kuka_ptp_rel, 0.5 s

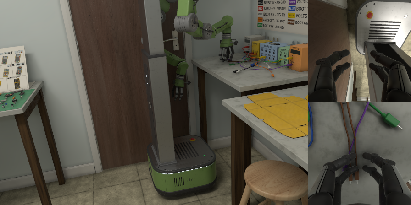R joints -38 -17 72 44 137 123 -31, 406 60 865, -1 0 -100, -89 -45 1, 14, tips 19 -15 145, 18 15 145, -18 15 145, -18 -12 144. L joints -9 -38 -5 96 159 81 -105, 56 192 600, -25 0 -97, 0 -100 0, 50, tips 18 33 146, 18 -33 146, -18 -33 146, -18 33 146. Torso joints 747. Base. Camera -407 -1714 1305, 14 93 -35, 98 -19 -10

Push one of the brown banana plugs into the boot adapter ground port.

R: PTP_REL {A1 -0.57, A2 -3.60, A3 2.11, A4 1.54, A5 -0.06, A6 0.10, A7 0.51}
R: GRIP(21.9)
R: SET_ring({ring_x 0.0, ring_y -3.7, ring_z 1.5})
L: PTP_REL {A1 0.35, A2 -0.02, A3 -0.04, A4 0.17, A5 -0.14, A6 0.17, A7 -0.38}
L: GRIP(50.4)
